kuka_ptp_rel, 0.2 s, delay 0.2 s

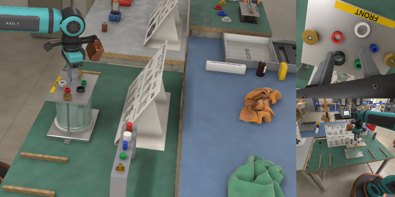R joints -2 -18 114 0 85 -9, 471 15 986, -1 0 -100, -19 98 0, 42. Camera 334 -1427 1841, 24 80 -54, 97 -24 7

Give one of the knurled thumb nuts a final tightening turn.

PTP_REL {A1 3.21, A2 -0.64, A3 0.99, A4 0.07, A5 -0.38, A6 -15.58}
